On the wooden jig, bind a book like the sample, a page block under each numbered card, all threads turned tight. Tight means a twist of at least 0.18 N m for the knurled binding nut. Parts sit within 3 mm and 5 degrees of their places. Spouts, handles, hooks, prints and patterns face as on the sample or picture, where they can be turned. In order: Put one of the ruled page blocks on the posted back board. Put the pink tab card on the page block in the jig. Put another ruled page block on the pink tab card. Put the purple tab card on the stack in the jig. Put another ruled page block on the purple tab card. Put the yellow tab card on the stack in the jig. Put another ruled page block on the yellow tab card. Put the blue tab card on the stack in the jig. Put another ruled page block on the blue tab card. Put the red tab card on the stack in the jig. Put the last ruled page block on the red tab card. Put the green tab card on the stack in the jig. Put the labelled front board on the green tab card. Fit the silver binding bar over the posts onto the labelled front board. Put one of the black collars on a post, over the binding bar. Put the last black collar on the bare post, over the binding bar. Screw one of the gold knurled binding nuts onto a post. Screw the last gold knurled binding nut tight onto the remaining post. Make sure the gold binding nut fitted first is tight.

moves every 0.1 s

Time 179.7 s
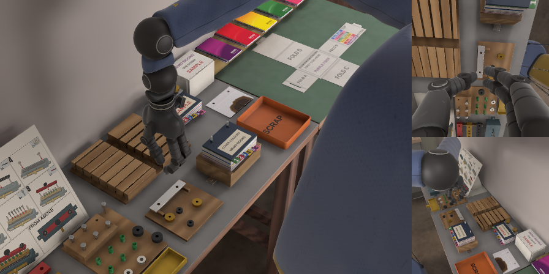C542 R472770526500600500582500442011t500482676i515516678m485516678e558660585

hold
hold
hold
hold
Rt500496502i500504502m500504501
Rt500479507i500522506m500521506
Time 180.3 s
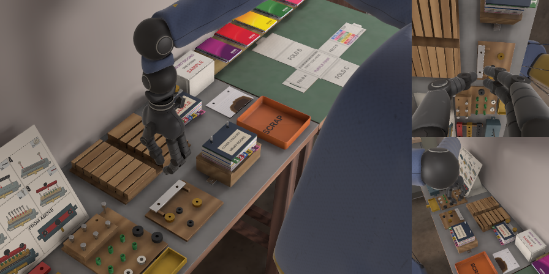C542 R472770526500600500582500442013t500481677i515517678m485517678e558659585

Rt500452507i500548506m500542506
Rt500441501i500556501m500560500
Rt500451494i500552494m500548495
Rt500472493m500534493
Rt500485494
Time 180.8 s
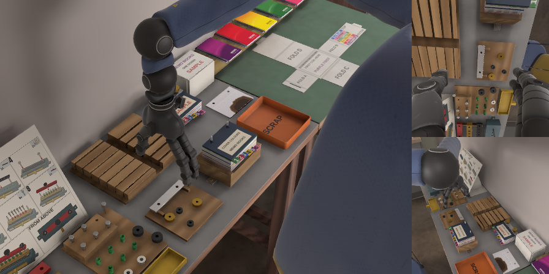C542 R472770526500600500582500442148t500414679i515585680m485583680e558659585

Rt500492497
Ri500502499
Rt500509500i500493499m500492499
R500500498t500514501i500489500m500488500e497494499
R500502498t500512500i500489500m500489500e496489499
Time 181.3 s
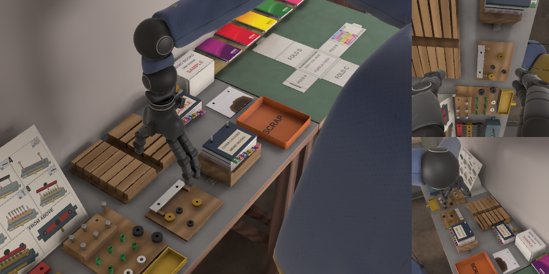C542 R472771526500600500582500442144t500416677i515582678m485582678e557658585

R499504499t500509500i500489500m500489500e496489499
R500507499t500507500i500489500m500489500e497493499
R500508499t500506500i500489500m500489500e498496499
R500509499t500506500i500489500m500489500e496496498
R500510499t500507500i500489500m500489500e496496498
